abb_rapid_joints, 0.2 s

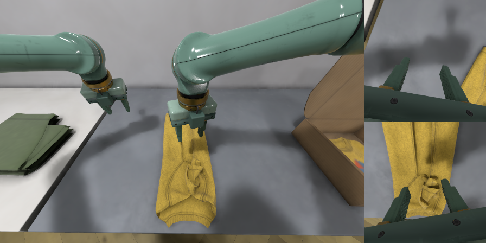R joints 137 15 -110 107 142 -87 92, 449 -24 135, 0 -1 -100, 27 -96 1, 55. L joints 137 45 -118 106 122 -89 97, 569 238 135, 25 5 -97, 23 -97 0, 55. Torso joints 190. Base. Head 0 45. Camera 217 0 424, 71 0 -71, 0 -100 0
T_ROB_R: MoveAbsJ [136.7,14.9,-109.6,106.8,142.0,-86.8,92.1], vmax, fine, tool0;
T_ROB_R: g_MoveTo 55.3;
T_ROB_L: MoveAbsJ [136.6,44.6,-117.7,106.2,121.6,-88.6,97.0], vmax, fine, tool0;
T_ROB_L: g_MoveTo 54.9;
Set_torso [190.1];
Set_base [0.0,0.0,0.0];
Set_head [0.0,45.0];

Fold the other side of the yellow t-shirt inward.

T_ROB_R: MoveAbsJ [137.9,16.0,-110.9,110.7,140.9,-84.2,97.0], vmax, fine, tool0;
T_ROB_R: g_MoveTo 56.8;
T_ROB_L: MoveAbsJ [133.7,42.4,-115.0,103.0,122.9,-88.8,87.4], vmax, fine, tool0;
